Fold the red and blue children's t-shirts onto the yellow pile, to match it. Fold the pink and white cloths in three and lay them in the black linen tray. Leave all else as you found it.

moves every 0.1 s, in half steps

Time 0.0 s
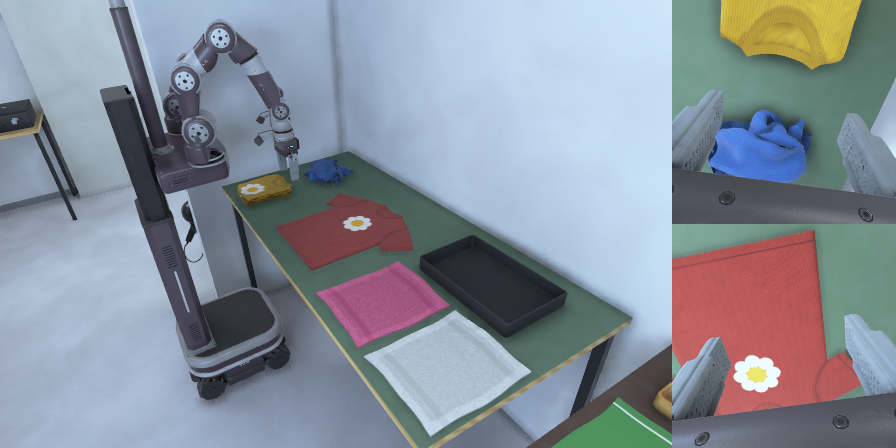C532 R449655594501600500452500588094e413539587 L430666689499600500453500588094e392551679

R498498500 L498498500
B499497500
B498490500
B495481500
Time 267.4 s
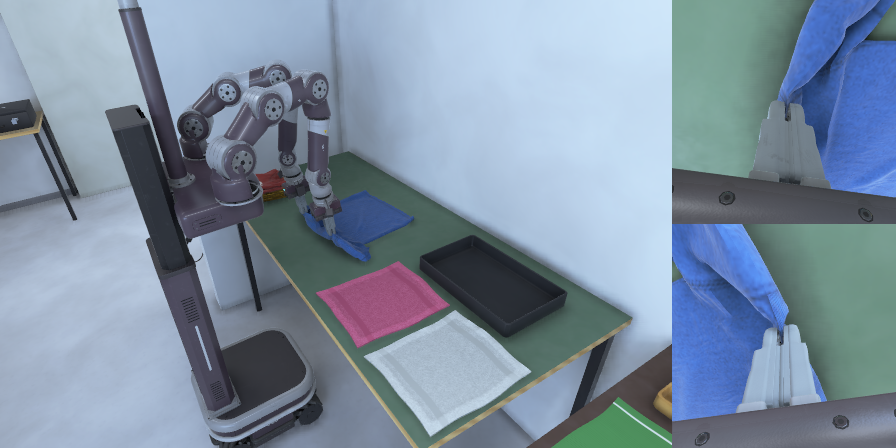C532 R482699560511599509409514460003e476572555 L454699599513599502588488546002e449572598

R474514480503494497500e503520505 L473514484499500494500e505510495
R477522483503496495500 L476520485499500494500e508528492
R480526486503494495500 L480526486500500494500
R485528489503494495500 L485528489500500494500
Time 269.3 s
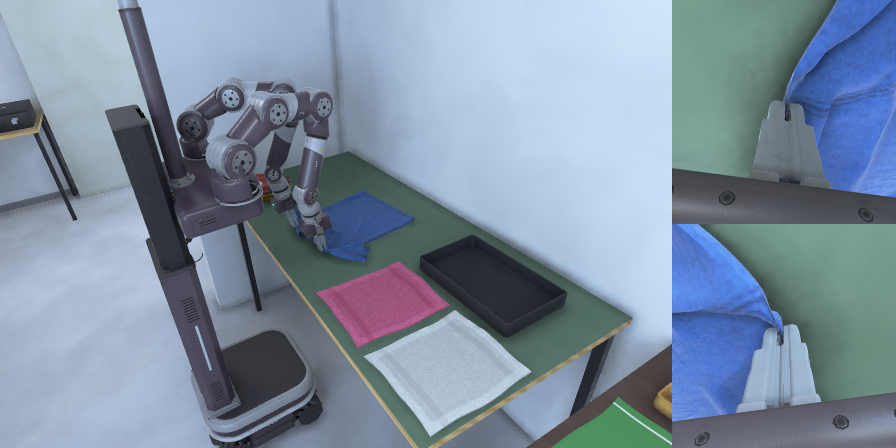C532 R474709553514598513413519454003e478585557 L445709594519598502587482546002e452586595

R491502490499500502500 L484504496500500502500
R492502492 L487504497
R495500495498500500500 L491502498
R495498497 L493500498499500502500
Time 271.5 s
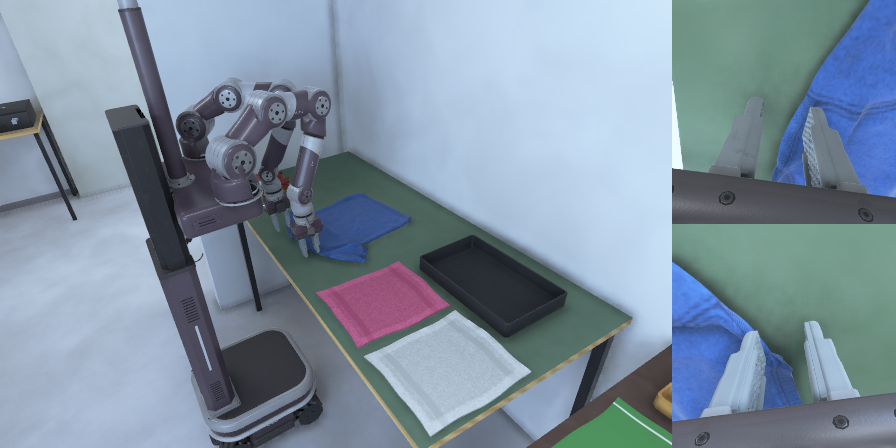C532 R465708545505600504411506454034e477585557 L435708589507600500588493547034e452585588

R498498499
hold
hold
R500492498500500500536 L499492502500500500536
R501482496 L497482505499500502500
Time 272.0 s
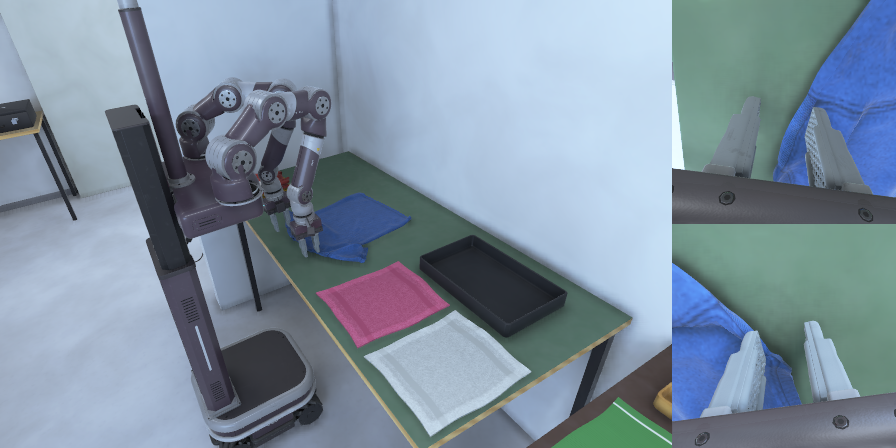C532 R465707545505600504411506454038e477584557 L434708589507600500588493547054e452584588

R502466493498498500500 L494466510499500504500
R506454490497498503500 L493452514501500504500
R511448487497500503500 L493446522501500504500
R517448485497500503500 L495446528499500504500
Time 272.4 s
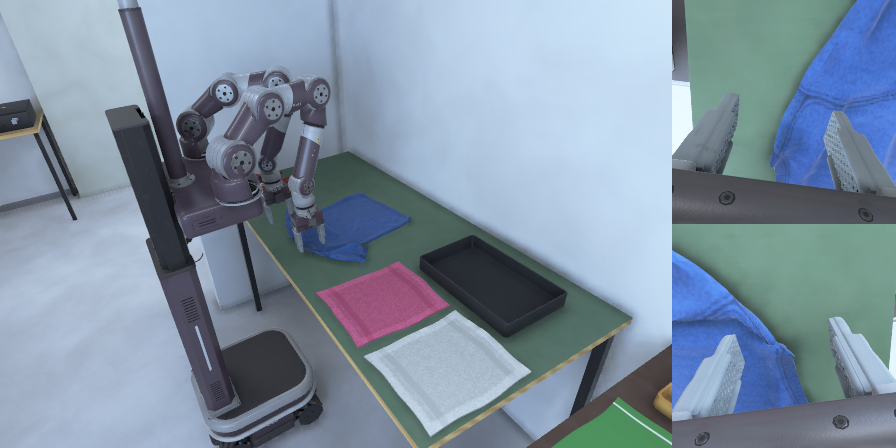C532 R466698543503600503412504453070e477574552 L433698592504600500588496547070e449574593

R524450488 L499450535499500504500
R532452490 L502452541
R541456492498500500500 L507454546
R548458494 L513456550502500501500
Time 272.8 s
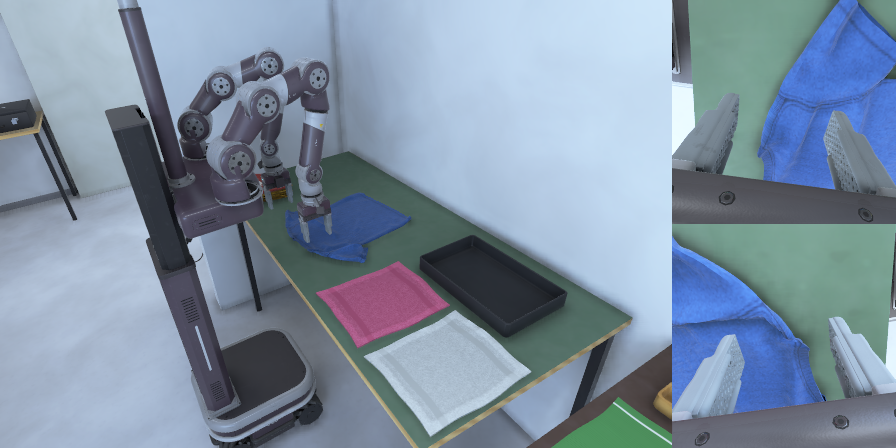C532 R474688541502600502412503453070e478561543 L434688601503600499588498547070e442561603

R557460496499500502500 L516458556
R561464497 L520462557500500502500
R553472499498500500500 L520472548500500502500
R541482500 L516482537
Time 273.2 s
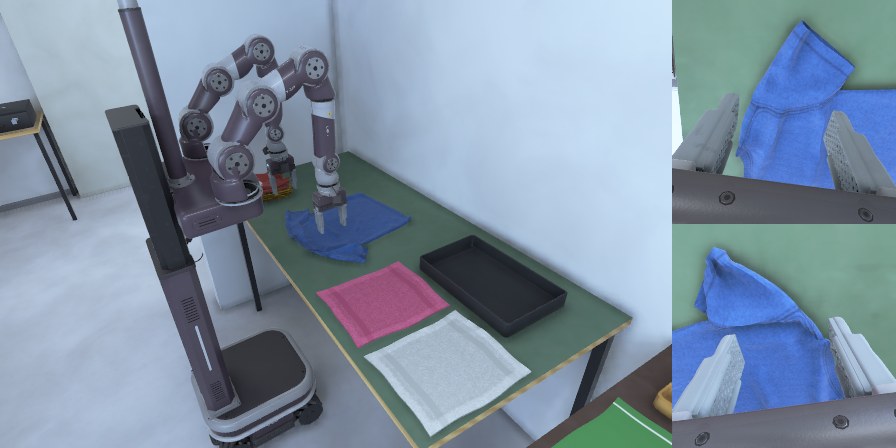C532 R486680540501600501412501453070e478554535 L438680612501600499588499547070e434553611

R537486501 L515486533
R537486499e498496484 L515486533e494496508
R533488500 L512488532502500501500
R527490501 L509490529
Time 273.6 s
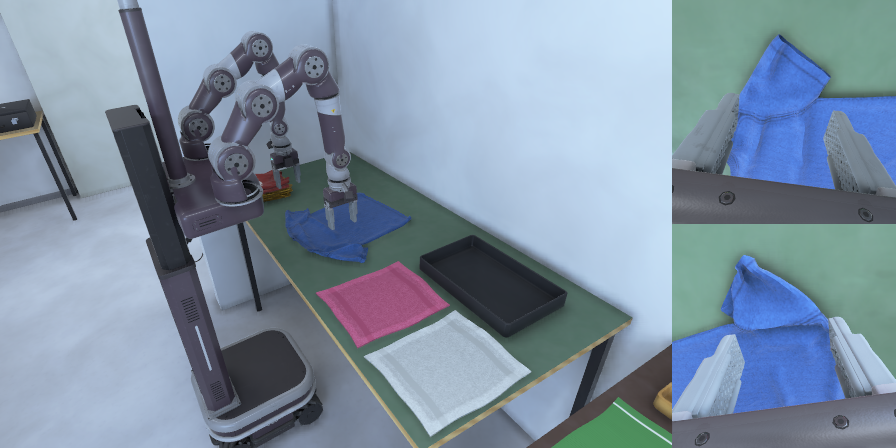C532 R494678540501600501412501453070e478553532 L441678619500600500588500547070e432551615

R525492500 L510492522500500500500
R525494500498500500500 L512492522
R525494500 L510492522498500500500
R525494500 L510492522
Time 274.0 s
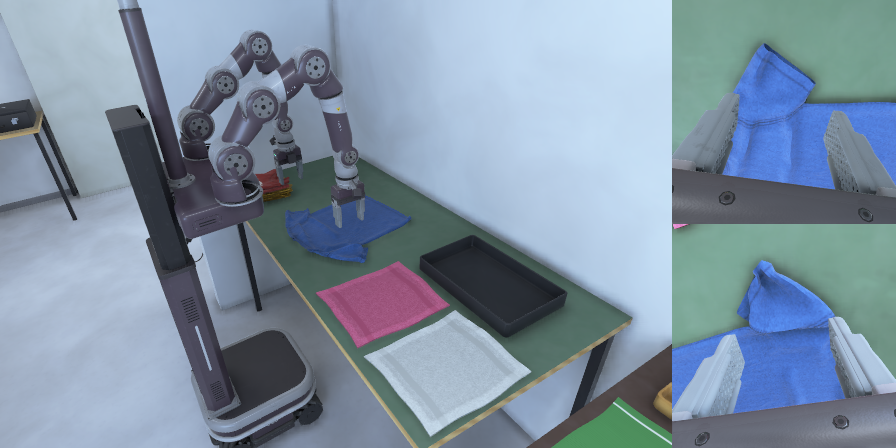C532 R500676540500600500412500453070e479553531 L444676624500600500588500547070e431550618

R523494500 L507494521
R518494499 L506496517
R510496500 L502498510
hold
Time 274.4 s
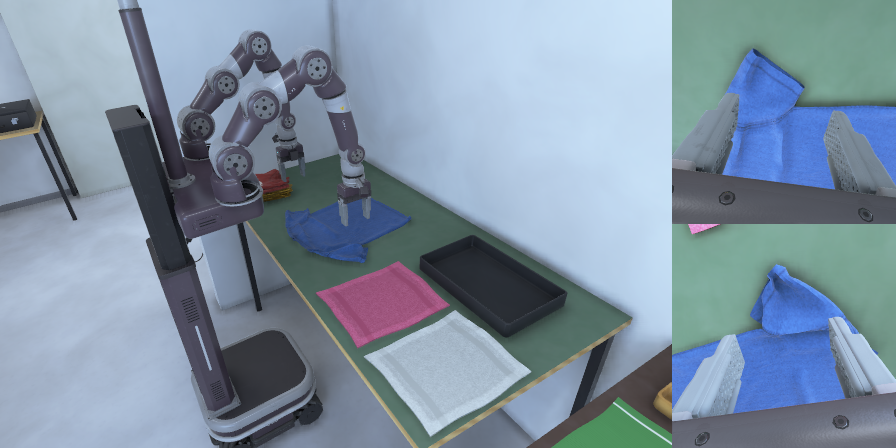C532 R504676540500600500412500453070e480553530 L446676628500600500588500547070e430551620

hold
hold
hold
R497500503500502500470 L500498500500496500468
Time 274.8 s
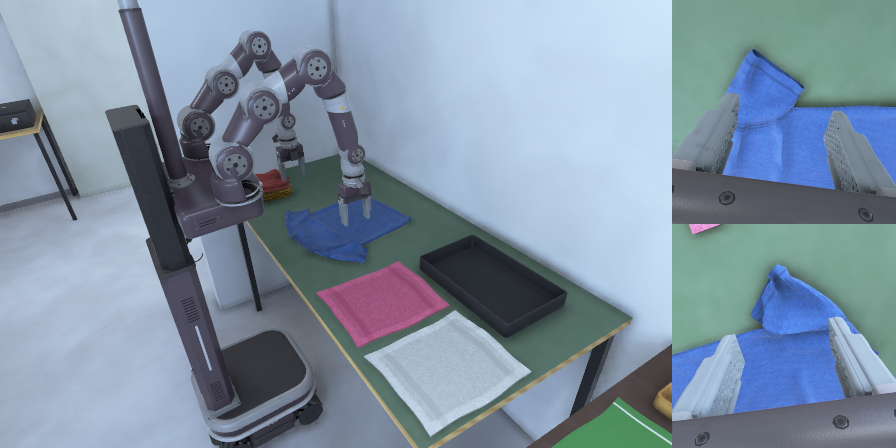C532 R504676541500600500412500453068e480553530 L446676628500600500588500547070e430551620

R492500510 L503498503500492500500
R486500520500504500500 L505500505500484500500
R482500527500508500500 L506502509500476500500
R477502533500510500500 L509502510501470498500
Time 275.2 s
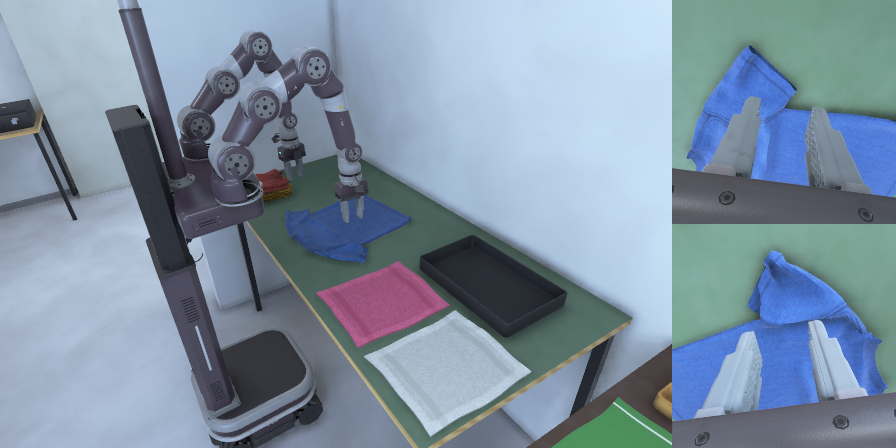C532 R502676545500600500410500457040e479554534 L447676629500600500581500559038e431551620

R474502537502510500500 L511502512501466498500
R474502537502510500500 L513504511500466498500
R474504537500510500500 L513504511500466498500
R474504537500510500500 L511502512502464500500
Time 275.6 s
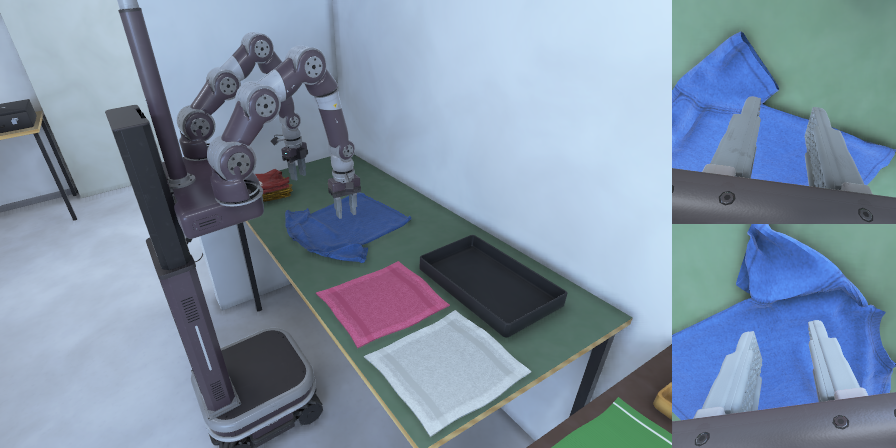C532 R496677554500600500407500464040e476554540 L450677632501600501562499578038e432553621

R474504537502510500500 L509502512502464500500
R474504537502510500500 L511504512501466498500
R472504536500510500500 L511504510500466498500
R469504534500510500500 L511504510500466498500
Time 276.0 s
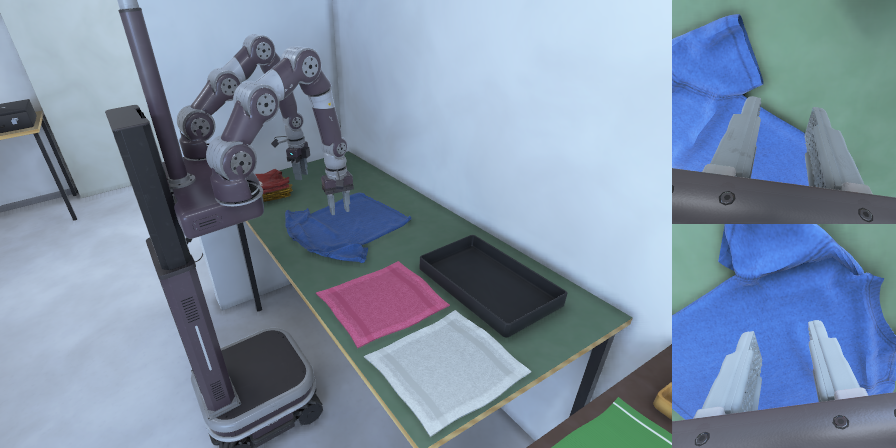C532 R490678562501600500404501472040e472555546 L453678635501600501539498592038e433555622

R469504533500510500500 L511504512501466498500
R467504531500510502500 L511504512501464498500
R464504530502510501500 L509504512501464498500
R462506528502510500500 L509506510500466500500
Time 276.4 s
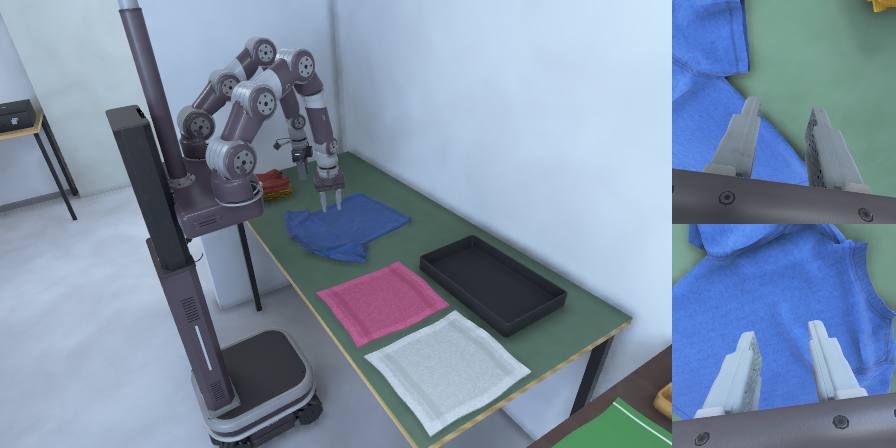C532 R483680570501600500402501480040e468556552 L456680638502600503513497599038e434556623

R462506528500510500500 L509506512500466500500
R461506526500512500500 L509506512501466498500
R463506526502512500500 L509506510501466498500
R463506524502510501500 L509504510501466498500
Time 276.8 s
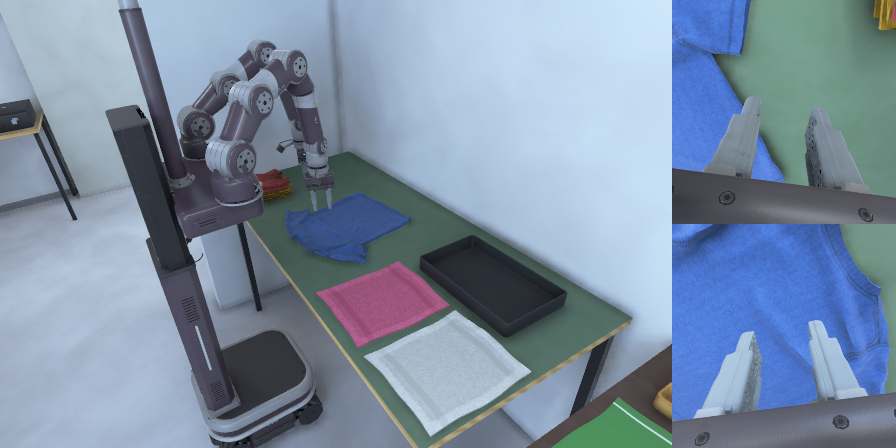C532 R475682576501600500401501488040e462558558 L458682641502600504486497599038e435559625

R463506524500510502500 L509506512501466498500
R460506522500510500500 L509508510501466498500
R460508520500510500500 L509508510501464498500
R457508519500510500500 L509506510501464496500
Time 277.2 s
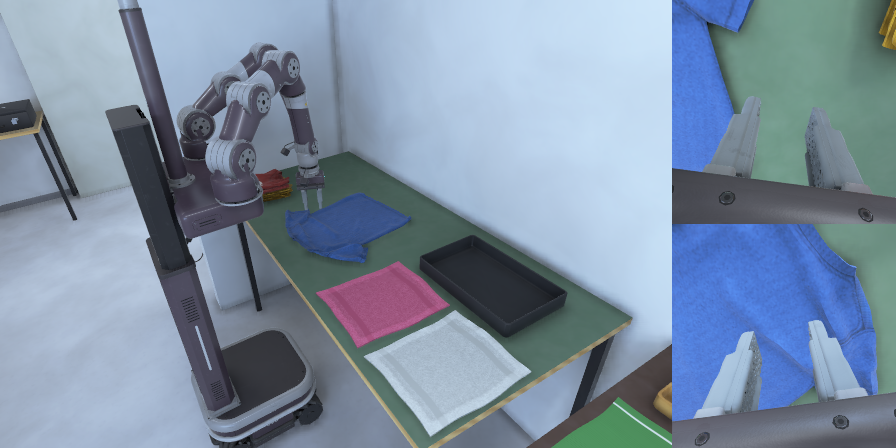C532 R466683581501600500400501496040e457559563 L460684643502600505460496592038e436561626

R457508517500510500500 L509506510501466496500
R456510515502510501500 L507508511501466498500
R458510515502512501500 L507508511501466498500
R458508513500510500500 L509508510501466498500
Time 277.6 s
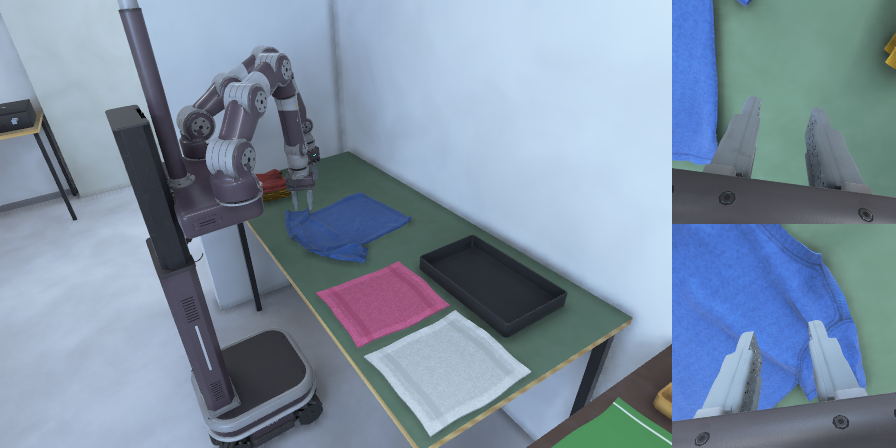C532 R457686585500600500400500504040e451561567 L462686646502600506438496578038e437564627

R458508513500510500500 L509508510501466498500
R457510511500510500500 L507508511501466496500
R457510509500510500500 L507508511501466496500
R457510509500510502500 L507508511501464498500
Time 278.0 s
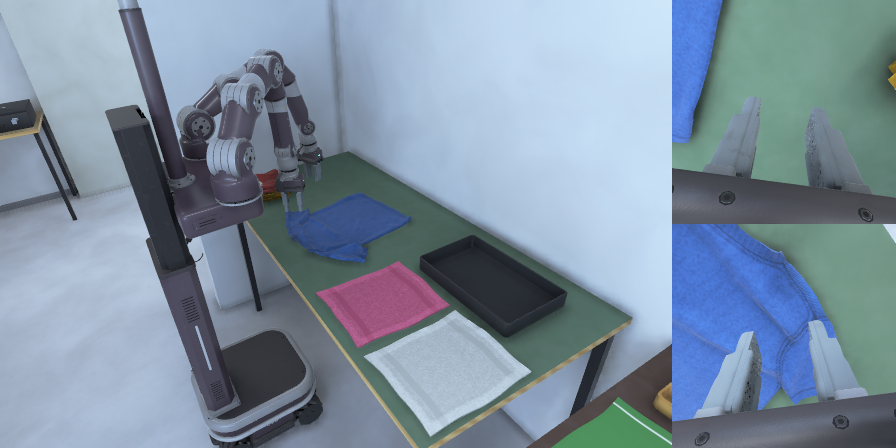C532 R447688588501600500401501512040e443563571 L464688649502600508419497559038e438567628

R456510507500510502500 L507508511501464498500
R456510505502510500500 L505510511501466496500
R455510503502510500500 L507508511501468496500
R459508502500510500500 L504508509501470498500
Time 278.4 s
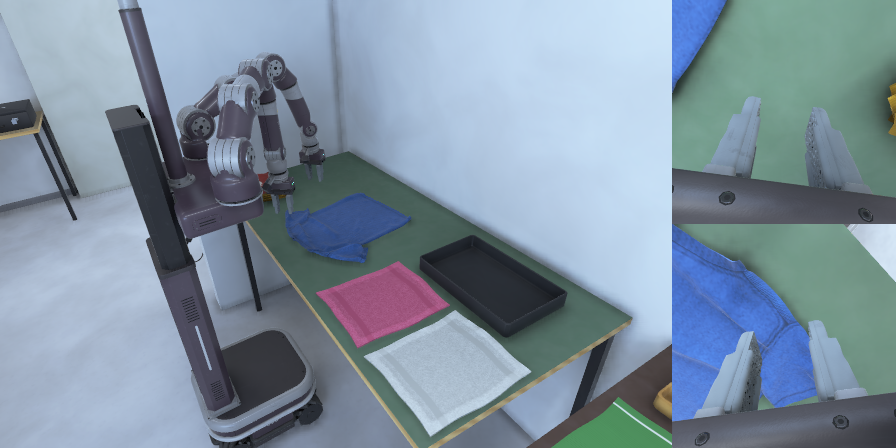C532 R438691589500600500402500520040e436565574 L465691652502600509407499536038e439570629

R465508501500508500500 L504506507501474498500
R475506500500506500500 L503504503501482498500
R485502500 L502502501501488498500
R493500498
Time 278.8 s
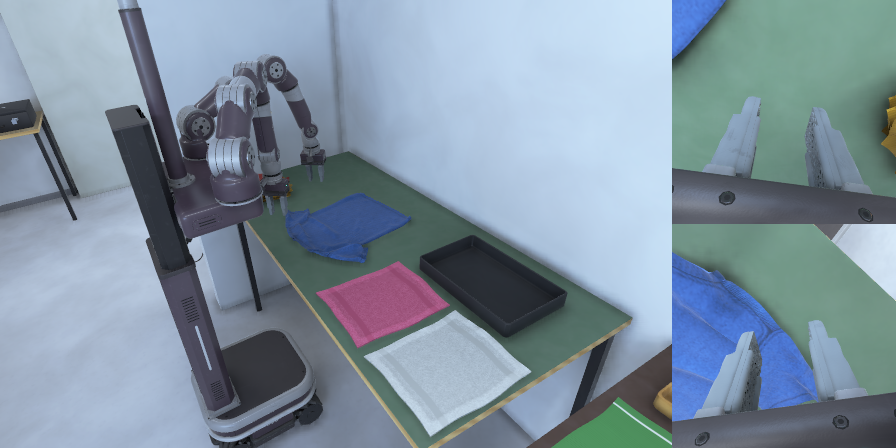C532 R433692590501600500403501523040e432566575 L466692653502599510403500523038e439572630

hold
hold
hold
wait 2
L499496496
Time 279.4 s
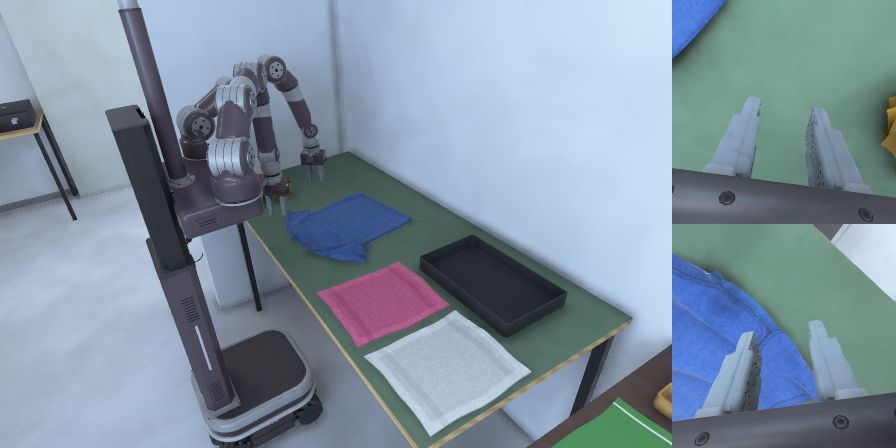C532 R433692589500600500403500523040e432567575 L466692653503599510403500524038e439572630

L499496494
hold
hold
hold
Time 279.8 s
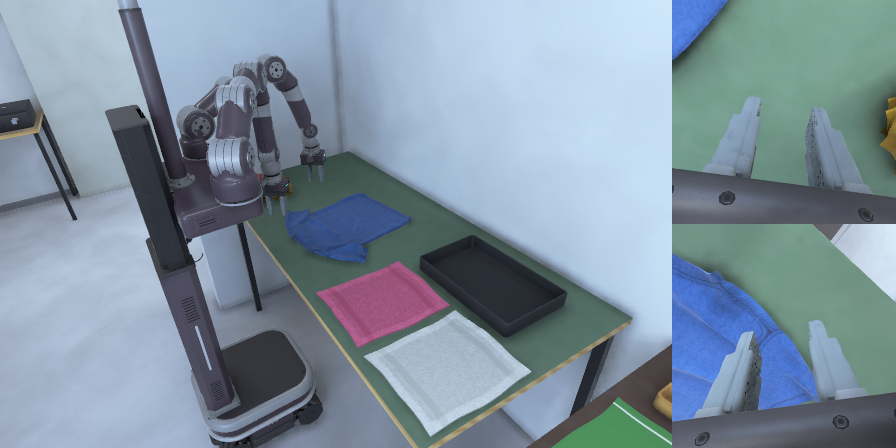C532 R433692589500600500403500523040e432567575 L466692653503599510403500524038e439571630

B500502497
L500498498 B500509488
B500519476
B500529464
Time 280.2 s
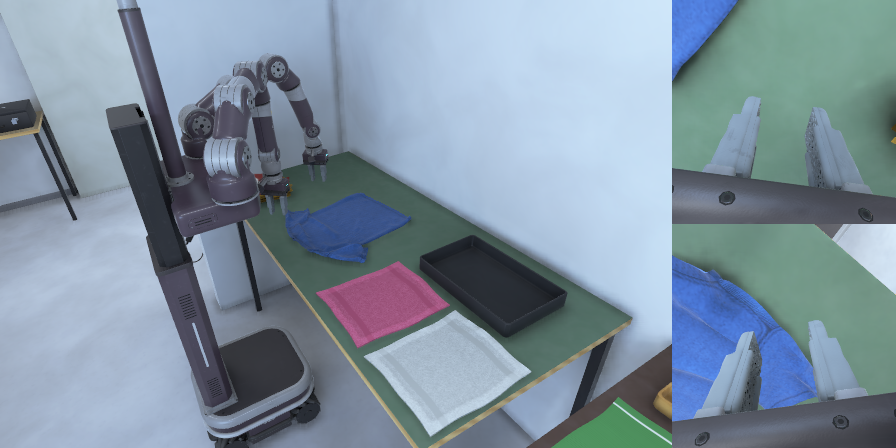C532 R433692591500600500404500528040e431567577 L469692653503599510404500529038e440572631

B501537452
B502545442
B502551435
B502555430
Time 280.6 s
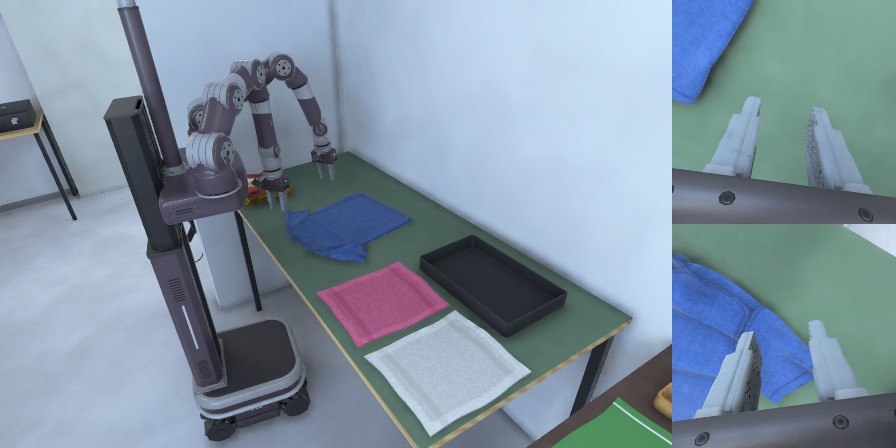C532 R433692601500600500411500545040e428567586 L479692655505599509411500545038e447572638

B503557426
B503558425
B503557426
B503555430
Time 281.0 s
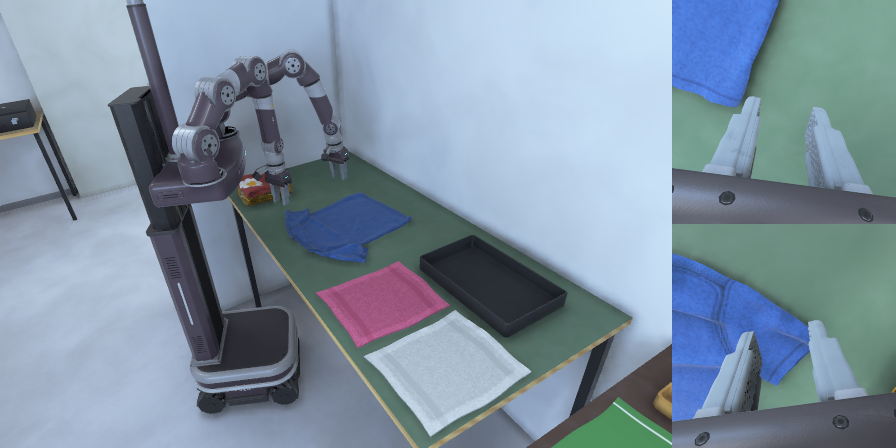C532 R435692613500600500423501564040e427567599 L492692655507599508424500564038e457572645

B502550435
B502544443
B501537452
R497498497 B501528463
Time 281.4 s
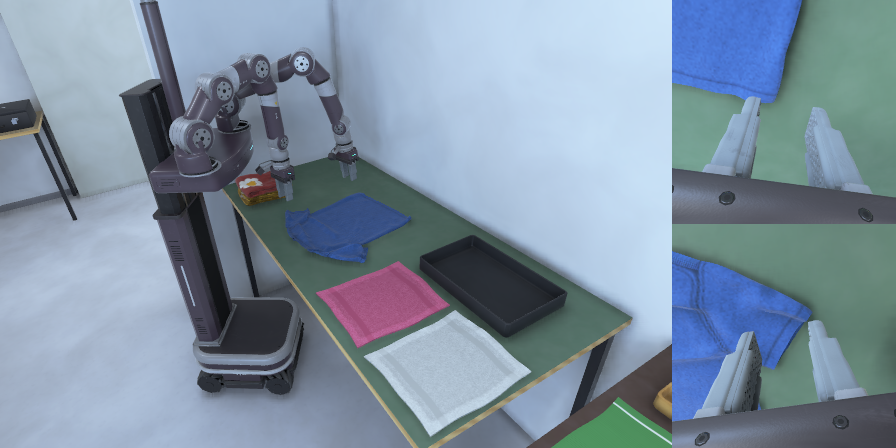C532 R438692621500600500435501576040e428567609 L502692653508599507435500576038e466572649

B500519475
B500509488
hold
hold
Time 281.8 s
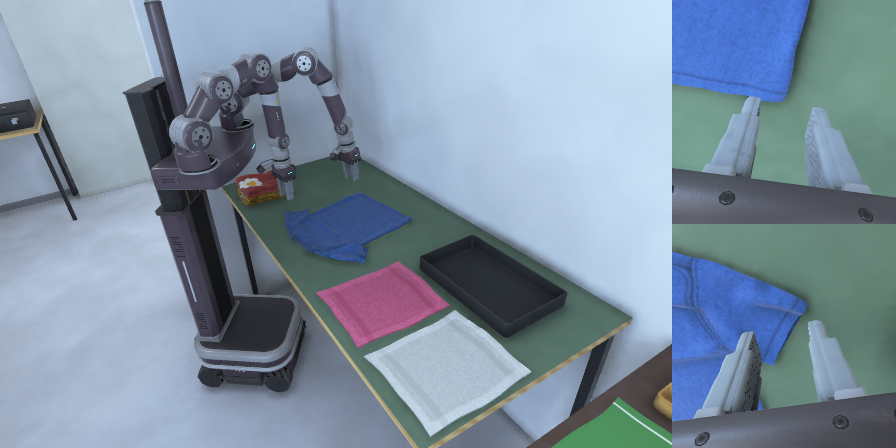C532 R439692622500600500437500578040e429566611 L503692651508599507438500578038e468571650

hold
hold
R499502504 L500504502
R500508506 L502508500
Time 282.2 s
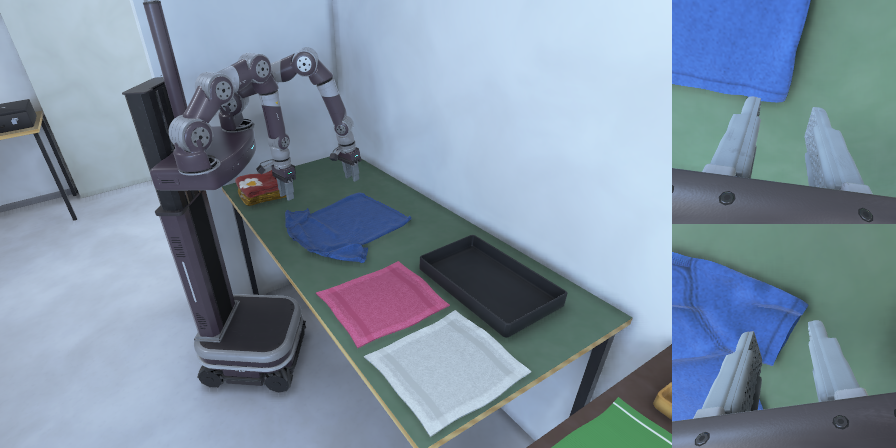C532 R439693622500600500437500578040e428567612 L504693652508599506438500578038e468572650

R498518509 L503518497
R499526511 L507526496
R499532513 L510534498
R499536513500502500500 L508538498
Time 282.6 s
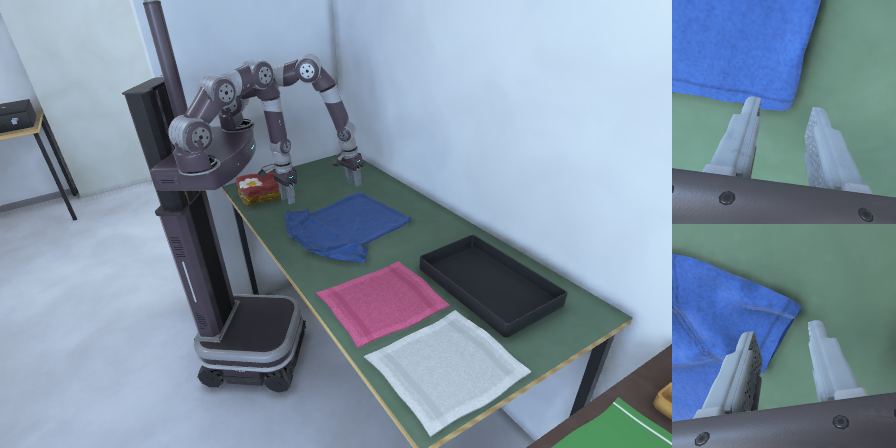C532 R439699625500600499437500578040e429572614 L506699651508599507438500578038e470578650

R498540509 L506540500
R497540503 L504540501
R498536499 L502536500
R498530499 L502530500500502498500
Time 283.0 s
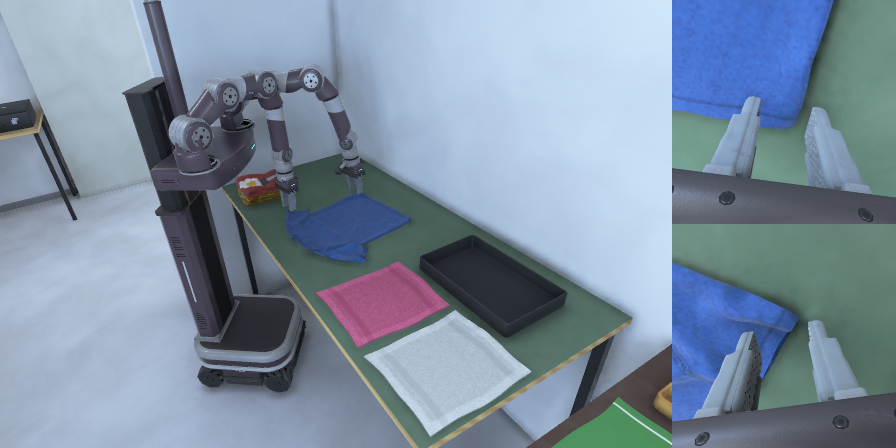C532 R439708626500600499438500578040e431581617 L507708652508599506438500578038e473587650

R498522499 L500520500
R498514499 L498512500500500500500
L500504498
hold
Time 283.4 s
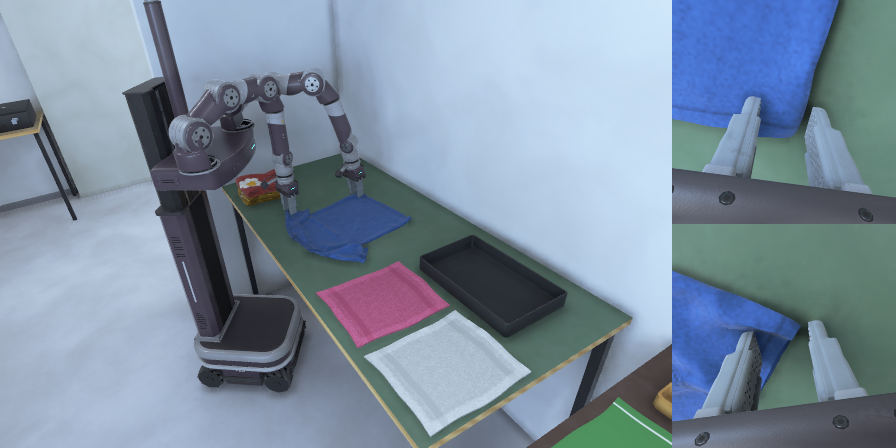C532 R439710626500600499438500578040e431584618 L507711652508599506438500578038e473590650

hold
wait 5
R497500497
L498500499
R498502499 L498502499
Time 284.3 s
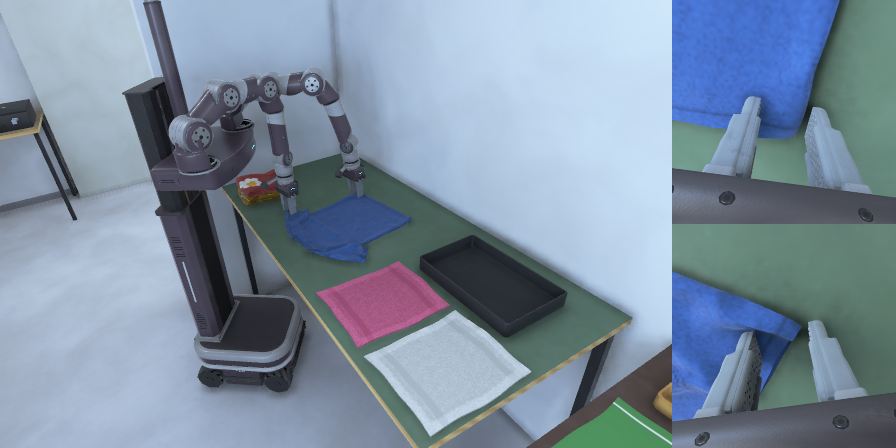C532 R439711626500600500438500578040e431585618 L507711652508599506438500578038e473590650

R498504499 L498504499
R498504499 L498504499
R500502498 L498502499
R498502499 L500502498
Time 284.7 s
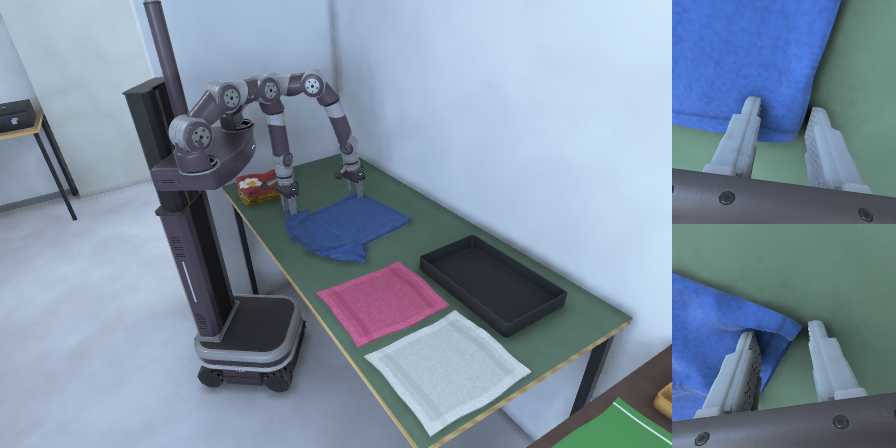C532 R439712626500600500438500578040e431585618 L507712652508599506438500578038e473591650

R498502499 L500502498
R498504499 L498502499
L498502500
R498502499 L498502500
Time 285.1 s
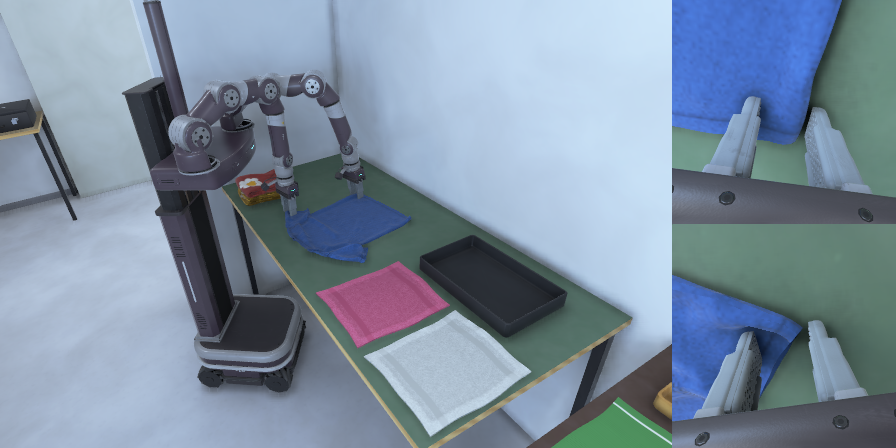C532 R439712626500600499438500578040e431586618 L507713652508599506438500579038e474592650

R498504499
hold
hold
hold
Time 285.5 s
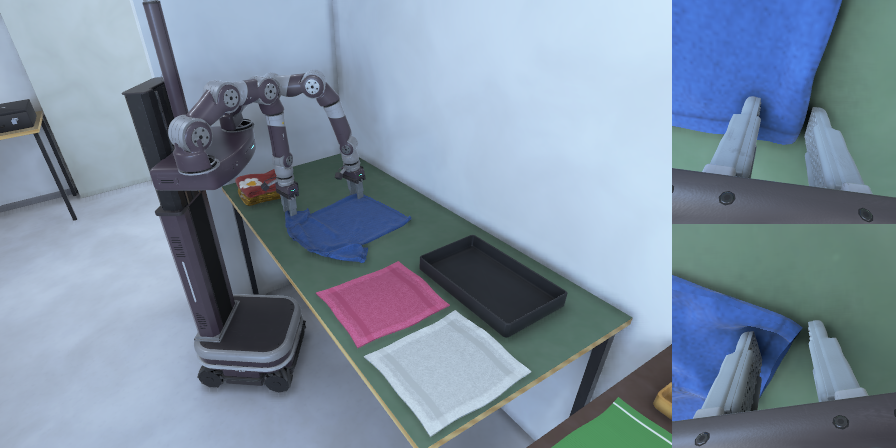C532 R439712626500600499438501578040e431586618 L507713652508599506438501579038e474592650

R504502491502500500460 L502502493500500500462
R508502483 L507502486
R508504482 L510502483
R508504483 L507504486
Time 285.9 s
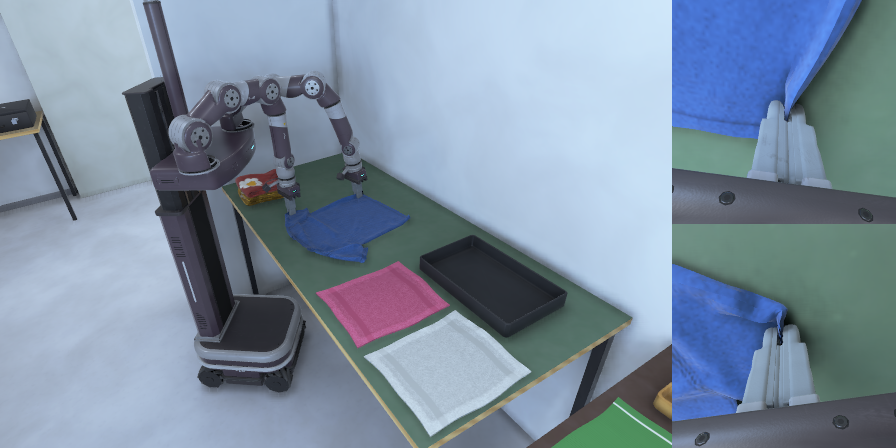C532 R441712624500600500438500578003e433586616 L509713649508599506438501578003e474593649

R503504487 L504504491
hold
hold
R499504496
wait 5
R499498496 L498502499
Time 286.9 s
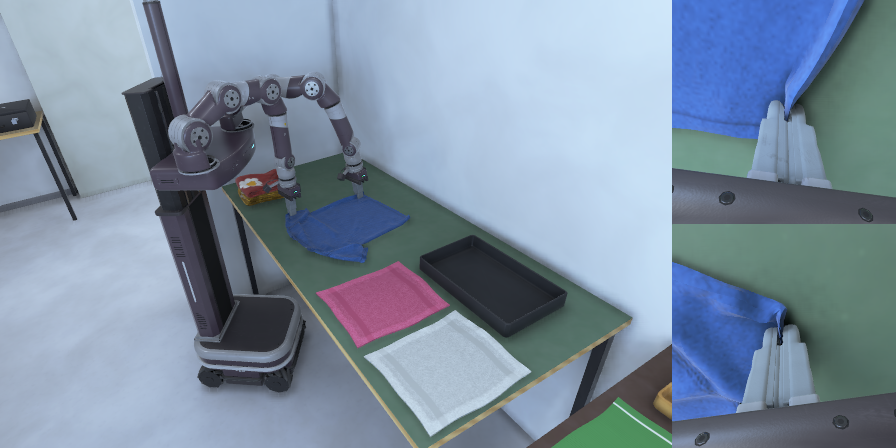C532 R441712623501600500438500579003e434586615 L509713649508599506438501579003e474593648

R500490494 L500498498
R502478493 L500494498502500500500
R502466493 L499490496
R503458489499500502500 L499486494
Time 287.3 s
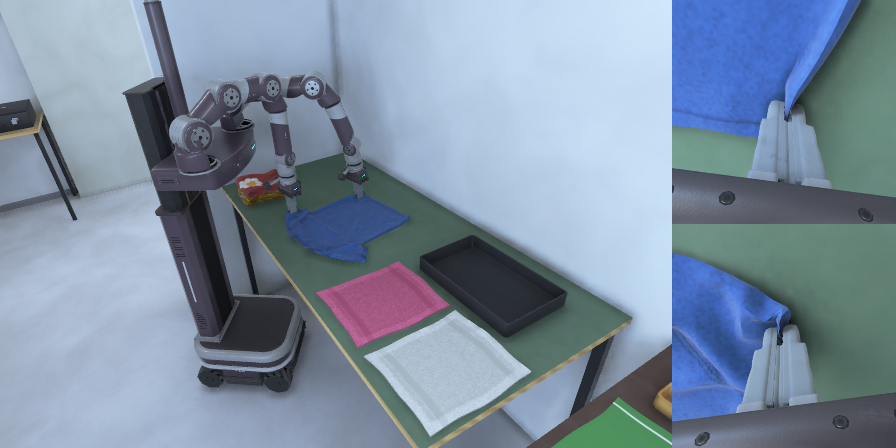C532 R442708622500600500438500578003e434582614 L510712648508599506438500579003e473592648

R507456486 L499484494
R510458483 L502484493
R512462481 L504484493
R515466478 L504486493
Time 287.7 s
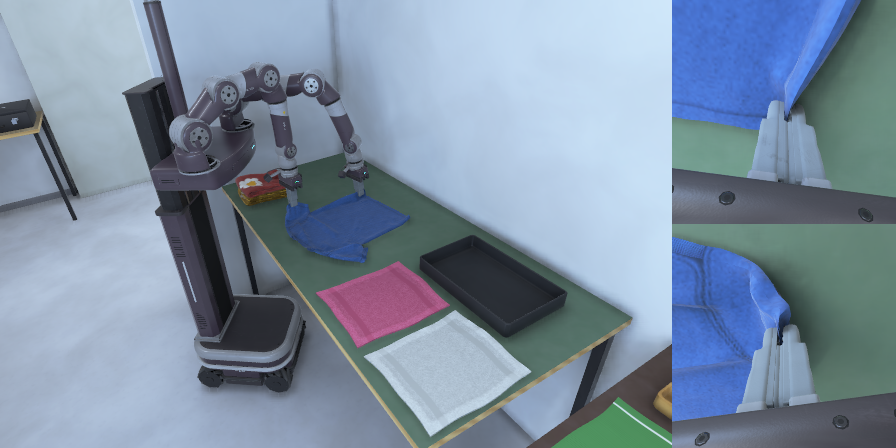C532 R445699618499600500438500579003e435573610 L511709647508599507438500579003e473590647

R518468475 L504488491
R521468470 L505488488
R522470466 L507488488
R524476465 L507490488
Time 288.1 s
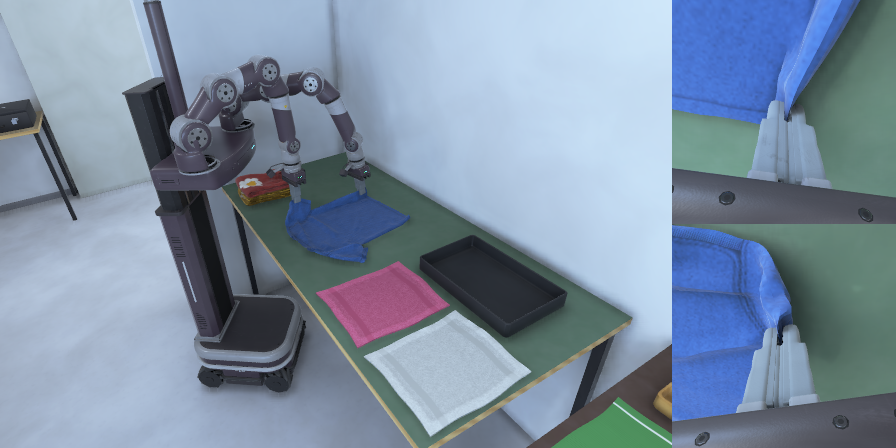C532 R450692612499600500438500578003e437567603 L512707645508599507438500579003e473589646

R526482465 L507492488
R526488465 L507494488
R526492465 L507494486
R526496463 L507496486
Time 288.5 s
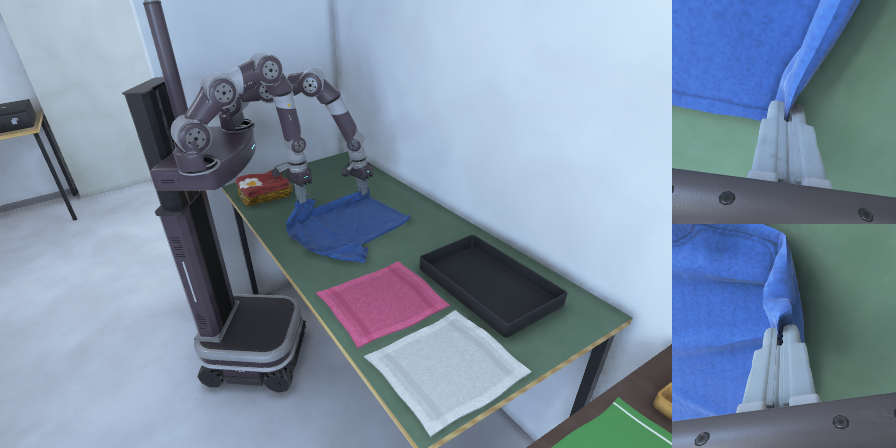C532 R456690605499600500438500578003e440565596 L514706643508599507438500579003e473589644

R526496463 L507496488
R528496462 L509496487
R528498462 L509496485
R528500462 L507498486
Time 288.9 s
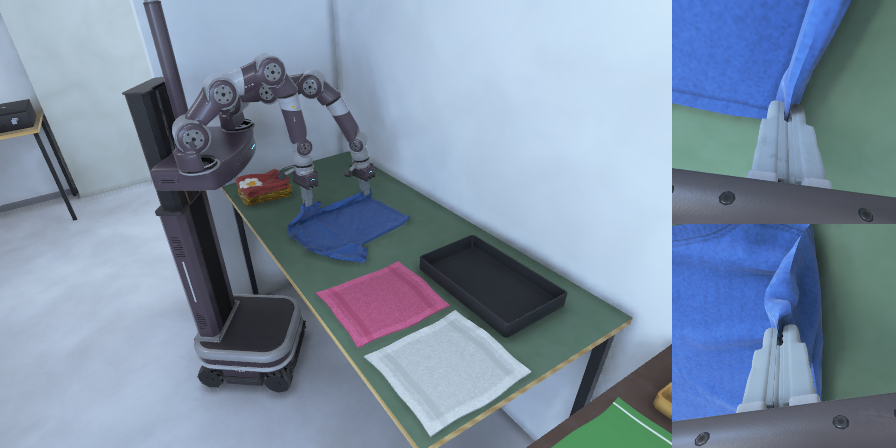C532 R462689596499600500438500578003e444565588 L517705640508599507438500579003e473590643

R526502463 L507498488
R526508463 L507500488
R526514465 L507500488
R525520467 L507504488
